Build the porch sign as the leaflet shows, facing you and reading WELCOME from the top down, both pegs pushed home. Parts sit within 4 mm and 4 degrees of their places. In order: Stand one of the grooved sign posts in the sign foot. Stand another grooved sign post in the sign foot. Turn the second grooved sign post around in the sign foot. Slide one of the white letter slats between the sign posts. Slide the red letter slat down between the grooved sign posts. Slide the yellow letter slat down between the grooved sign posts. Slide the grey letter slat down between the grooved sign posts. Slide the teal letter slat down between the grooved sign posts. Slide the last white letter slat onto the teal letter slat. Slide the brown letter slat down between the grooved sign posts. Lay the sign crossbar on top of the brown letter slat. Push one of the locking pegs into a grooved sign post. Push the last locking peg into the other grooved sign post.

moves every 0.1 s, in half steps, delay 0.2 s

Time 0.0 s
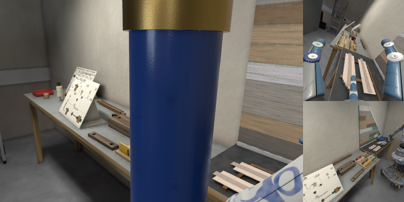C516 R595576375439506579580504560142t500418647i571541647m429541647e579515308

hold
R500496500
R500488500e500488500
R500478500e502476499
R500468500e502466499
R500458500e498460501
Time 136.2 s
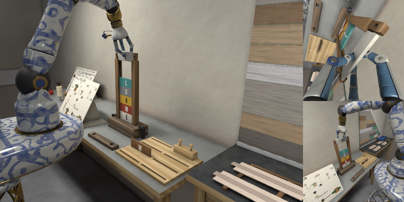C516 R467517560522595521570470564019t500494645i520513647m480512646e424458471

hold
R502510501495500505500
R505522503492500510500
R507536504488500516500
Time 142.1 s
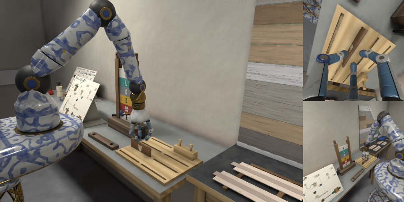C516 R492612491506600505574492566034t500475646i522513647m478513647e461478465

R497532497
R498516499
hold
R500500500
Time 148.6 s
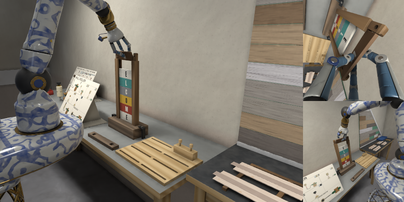C516 R466517559532590528568457560019t500494646i520512647m480512647e423455466

R507502504484500517500
hold
hold
hold
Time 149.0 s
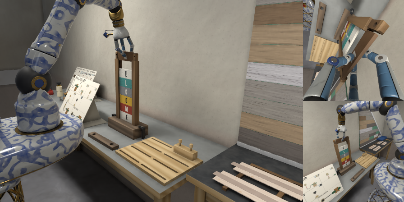C516 R467517560517597515573477564019t500494646i520512647m480512647e430461474

hold
hold
R500510500497500505500
R502522501496500507500
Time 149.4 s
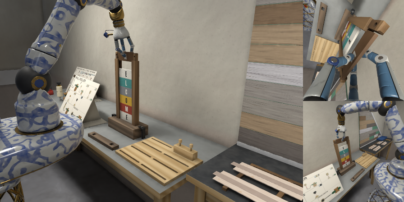C516 R467517560518597515573477564019t500494646i520512647m480512647e430461474

R505532503492500508500
R505536505492500508500
R505534505492500508500i499499500m501499500
R505532503492502510500m501498499
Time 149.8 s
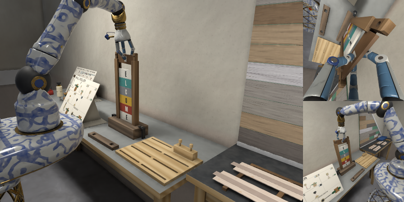C516 R468523560512599511574484565020t500494646i520512647m480512647e433464477

R505530503494502508500i499497499m502496498
R502526501493500506500i499493498m502491498
R500514500i498488497m502487497
R500504500499500502500i498485496m502484496
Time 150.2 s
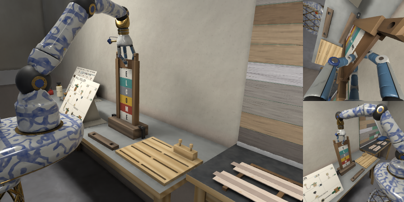C516 R468529561506600505575492565020t500497645i520516647m480516647e436468481

hold
hold
Ri500496500m500496500
R502502499t500507496i500498500m500498500
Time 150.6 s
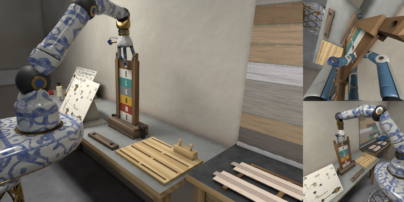C516 R468529561505600505575493565020t500495645i520514647m480514647e437468482

R502502501t500501500i500499500m500499500
R505502503t500498501i501499500m499499500
Rt500498500i502499499m498499499
R502492501t500498499i503500499m497500499
R502472499t500498499i503501500m497500500
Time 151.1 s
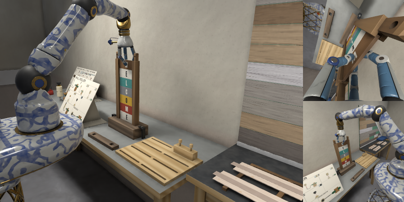C516 R469529561505600505575493565023t500493646i521515647m480515647e437469482

R500458500t500487500i507503500m492503500
R497458497t500477500i511505500m488505500
R489466490t500475501i515507500m485507500
R473476476t500478501i516508500m484508500
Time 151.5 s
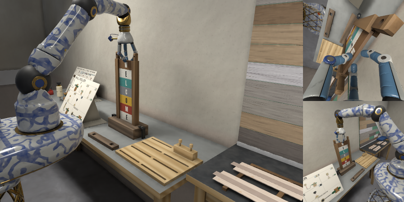C516 R469522561505600505575493565041t500480646i528518646m472518646e436469483

R460486465t500484501i513506500m487507500
R454496461502500499500i507503500m493503500
R460504467507500496500i502500500m499500500
R470514479516500491500i498499500m502499500
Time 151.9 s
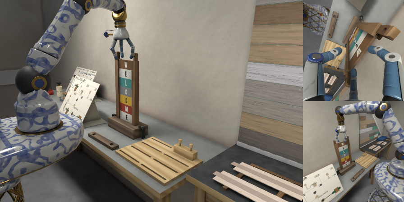C516 R462519555506600506575492565080t500456647i543525647m456526646e431462475

R476522488527498486500i497498500m503498500
R481532493537498482500i496498500m504498500
R484540494544498480500
R484546496546498479500i498499500
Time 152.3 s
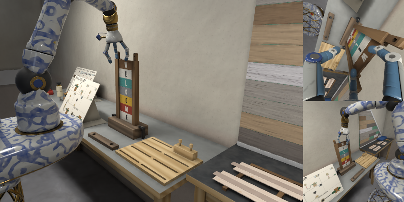C516 R457524552515596523573473563077t500455647i541524647m459524647e420454462

R486556493547496481500m501499500
R487568491547496483500
R485584483540496487500
R481600476528496495500
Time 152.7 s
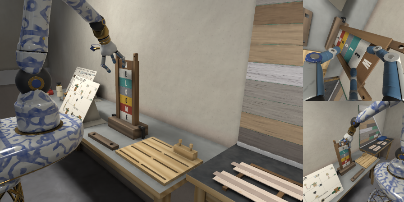C516 R454536552526580554567445550075t500455647i539523647m460523647e409450452

R476612471511494501500
R473614468494494508500e533512547
R473612462478496512500
R473610460469498515500
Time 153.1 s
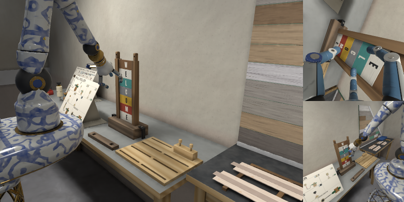C516 R449558546524575562565440547075t500455647i539523647m460523647e414451457

R474610457461498517500
R473608460457498516500
R473608460454498514500
R471608460454500514500
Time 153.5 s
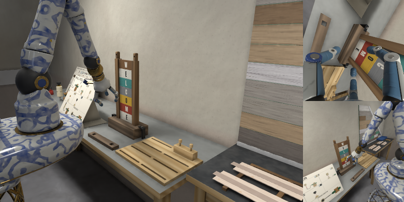C516 R443582537514590541569462561075t500455647i539523647m460523647e420457471

R473606462456500514500
R479596468463500510500
R485580477472500505500
R490558486482500503500
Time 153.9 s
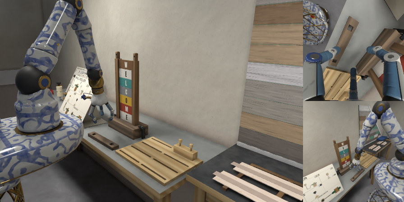C516 R438604529505599512572488569075t500455647i539523647m460523647e423468490

R494534493
R498514499498500501500
hold
hold
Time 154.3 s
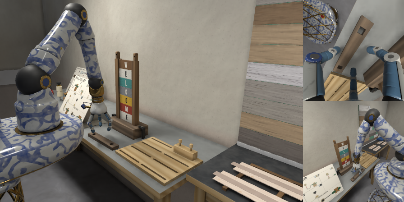C516 R436613526504600504572495570075t500455647i539523647m460523647e423474497

R500498500
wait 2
R506518498
R510540499
R512550499
R508548498500498500500
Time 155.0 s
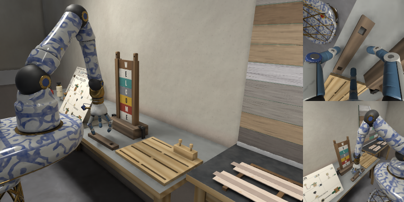C516 R437617526504600503572495570075t500455647i539523647m460523647e425477499

R503540495
R499530496
R497516497
hold
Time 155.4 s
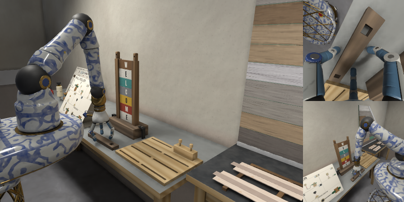C516 R438625526504600503571495570075t500455647i539523647m461523647e427484504

hold
hold
Rt500516501
Rt500512503
Rt500512502
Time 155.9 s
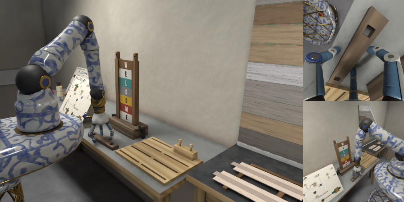C516 R438626526504600503571495570074t500456647i539523647m461523647e427485505

Rt500514500
Rt500516499
Rt500517498
Rt500521495
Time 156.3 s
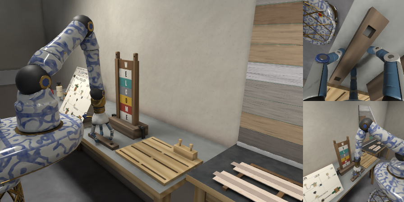C516 R438626525504600503571495570066t500470650i539525647m461524647e427485505

Rt500518495i499495500m501495500
Rt500516495i499492500m501493500
Rt500514495m501491500
hold
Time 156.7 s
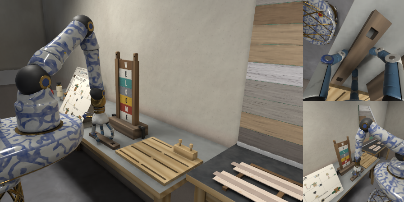C516 R438626526504600503571495570065t500476651i539529647m460529647e427485505

hold
R500482500
R502462501502500499500
R508438506508500498500
R514418513515500494500
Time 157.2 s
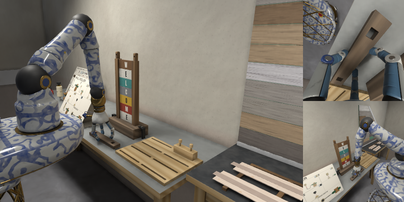C516 R438622526504600504571495570065t500476651i539529647m460529647e427481502

R520400521524500489500
R524388527532500487500
R528384528538502486500
R528382528539502483500
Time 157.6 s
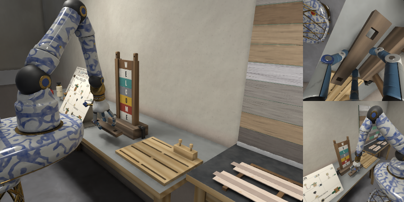C516 R442602530510597520570478568065t500476651i539529647m460529647e423467488

R526382526537500484500
R523382525535500484500
R522382521535502482500
R520380520531504483500
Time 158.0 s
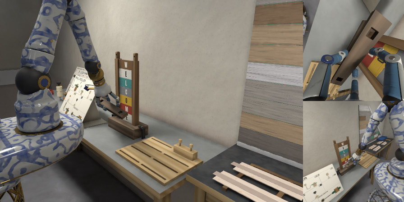C516 R448577537521587546567453558065t500476651i539529647m460529647e416455468

R519378516525504487500
R520378513520504488500
R519378509512504492500
R517376508503504495500
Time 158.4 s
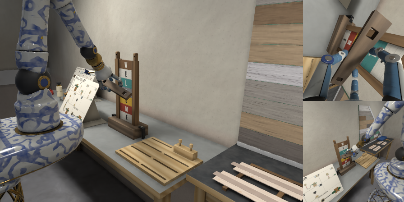C516 R452552541530574560563437546065t500476651i539529647m460529647e406449450

R520376505488504503500
R528380503474504511500
R531392506463504518500
R534408510456502520500
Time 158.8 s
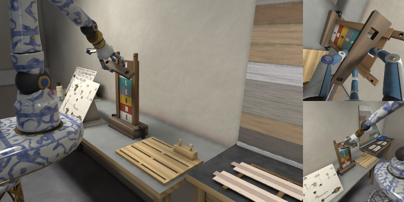C516 R456526541530578555565441548065t500476651i539529647m460529647e402449440

R539428512452502523500
R542444516453502525500
R543458520455500525500e564536628
R543472522461500523500
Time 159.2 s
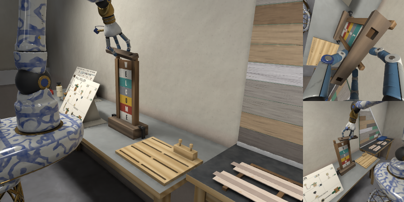C516 R463509542517595526573470562065t500476651i539529647m460529647e410451456

R537492523471500516500
R532506518482500511500
R519508509491500505500
R507504502496500501500
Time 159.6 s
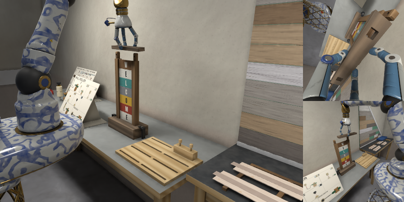C516 R470506546505600505575493566065t500476651i539529647m460529647e422460477

R500502500
R500500500
hold
B505508500
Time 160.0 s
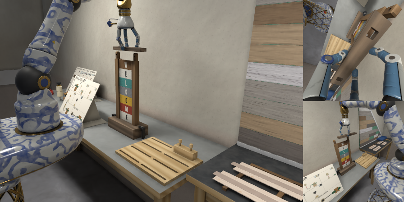C516 R471506546504600504575495566065t500476651i539529647m460529647e423461479

B512522500
B518533500
B519536500
B516529500
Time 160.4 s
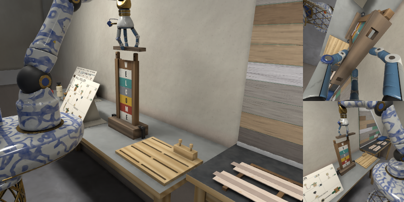C516 R468506555504600504575495566065t500476651i539529647m460529647e420461488

B509516500
hold
hold
hold
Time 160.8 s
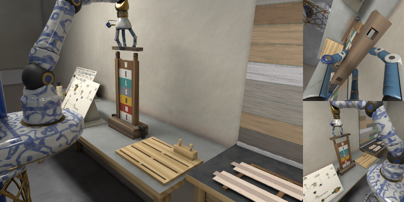C516 R466506564504600503575495566065t500476651i539529647m460529647e418461496

hold
R500504500499500502500
R499508498
R498510501499498502500
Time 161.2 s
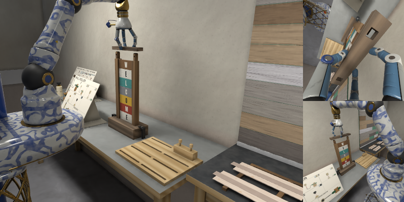C516 R466507564504600503575495566065t500476651i539529647m460529647e418461497

R498510501499498502500
R499512498499500502500
R499514498
R499512498
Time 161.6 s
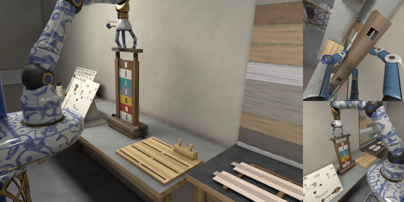C516 R466509564502600502575497566065t500476651i539529647m460529647e419462497

R500510500
hold
R500502500
hold
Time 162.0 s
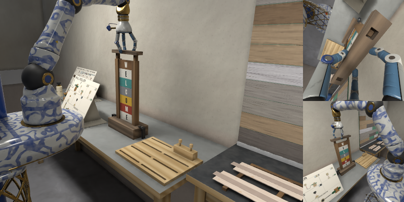C516 R466511564502600502575497566065t500476651i539529647m460529647e419462497

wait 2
R500508500
R499520498
R499528498
R500528500
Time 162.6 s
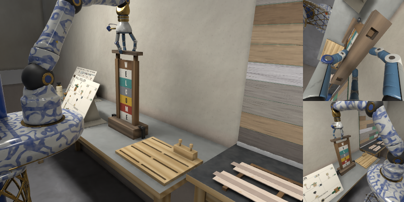C516 R466513564502600502575497566065t500476651i539529647m460529647e418461496

R500526500
R499522498
R499512498
hold
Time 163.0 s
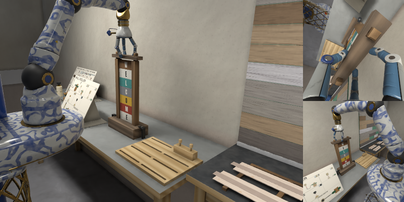C516 R466519564502600502575497566065t500476651i539529647m460529647e418461496

hold
hold
R502504501t500512496i499493500m502495500
R505504503t500505498i500497500m500497500
R505504505t500499500i501500500m499500500
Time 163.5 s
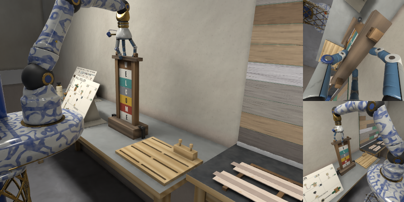C516 R466519563502600502575497566065t500476651i539529647m460529647e418461496

R505504505t500499500i501500500
R505500505t500499500i502501500m498500500
R505496503t500498499i502501500m497501500
R504486501t500496499i505502500m495502500
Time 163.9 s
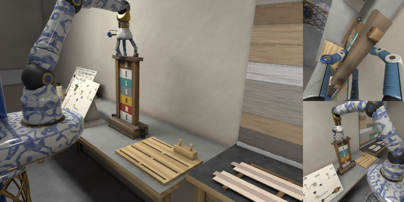C516 R467520564502600502575497566068t500474651i540530647m460530647e419462497

R502476499t500489497i510502500m490503500
R497470497t500488497i508500500m492500500
R490470492t500487497i504498500m495498500
R482476486t500493499i500497500m500497500
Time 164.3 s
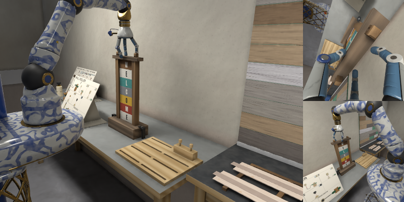C516 R467516565502600502575497566083t500466649i547532647m453532647e419462497

R479484483i498497500m502497500
R486492487i497497500m503497500
Ri496497500m504497500
R500500500i496497500m504497500
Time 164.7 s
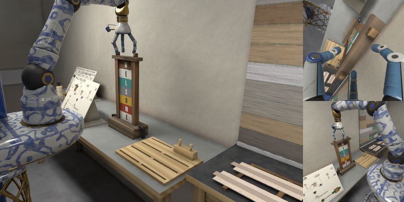C516 R464512562502600502575497566088t500457647i548529647m451529647e417459494

Ri496497500m504498500
Ri496498500m504498500
R499500498t500503500i499499500m502499500
R490500484504502499500t500508500i495497500m505497500
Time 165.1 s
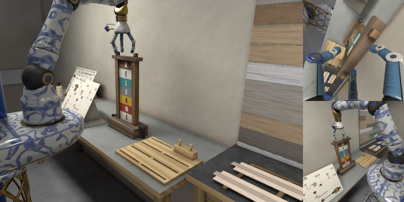C516 R463512562502600502575497566081t500456647i544525647m456526647e417460494

R482500465509506495500t500513500i490494500m509494500
R484504440522514490500t500513500i490494500m510494500
R496512422533520485500t500512500i489494500m510494500
R511522412538526481500t500506500i489494500m511494500
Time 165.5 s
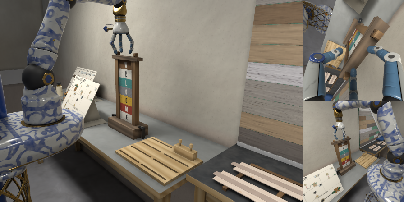C516 R461512557504600507577492564063t500467647i537521647m463521647e411454483

R524530411538530479500t500503500i489494500m511494500
R537540413535532478500t500503499i497498499m503499499
R549548412531534477500t500511495i489493495m511494495
R560558415525536479500t500500499i497498500m504498500
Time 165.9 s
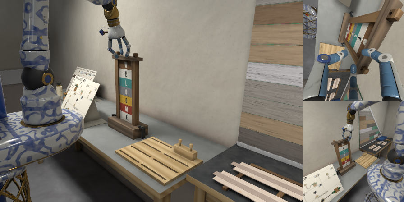C516 R465518540521593531584466542039t500475647i525514647m475515647e398449457

R570568421520536480500t500503499i494496499m506496499
R575578434511534487500t500508497i488493495m512493495
R579584448505534495500t500497501i501501501m498501501
R584592465497534503500t500493503m496502503
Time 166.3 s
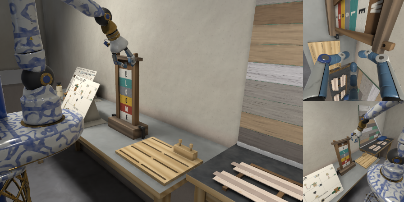C516 R479531524543581539585449513025t500481645i518510645m481511645e395449451

R585598477490532511500m493504504
R586604489486528518500t500497501
R583606500484528525500
R580608512483526529500
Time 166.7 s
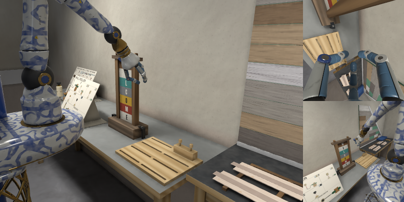C516 R496550517547584526588453494030t500477647i520511646m480512647e412451470

R576610519484524533500
R571614524488524539500
R568614529489522542500
R558608530492518539500
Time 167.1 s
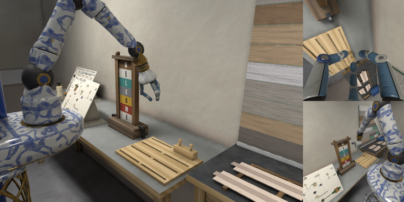C516 R511572519530595508594472482031t500476646i520512646m479512647e436466491

R547600527495516535500
R529578517498510523500
R515556510499506513500
R503528505502502506500
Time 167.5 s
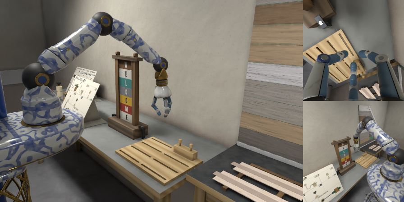C516 R522593524504600500595497470032t500476646i520512646m479512647e456490499

R501510504
R500502500
hold
hold
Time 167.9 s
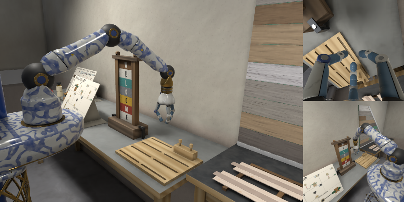C516 R523599525499600500595501468032t500476646i520512646m479512647e458494500

B498495500
B495487500
B491477500
B488468500
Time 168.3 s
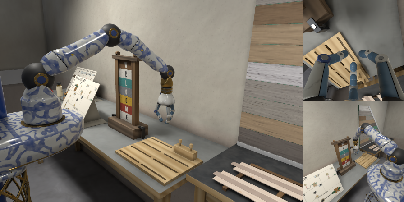C516 R523599524500600500595500468032t500476646i520512646m479512647e459493497

B486462501
B484458501
B483456500
B484457500
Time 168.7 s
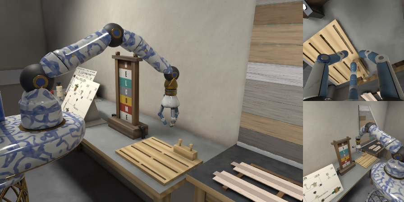C516 R529599510500600500595500469032t500476646i520512646m479512647e466493483

B486462500
B488468500
B491477500
B495487500
